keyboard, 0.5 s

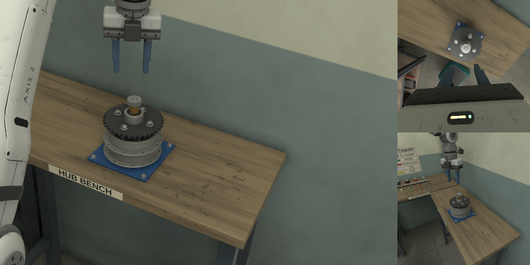R -88 502 908, 0 100 0, 99 0 12, 49. Camera 1581, 6 59 81, 99 -11 0

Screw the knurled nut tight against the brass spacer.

esc
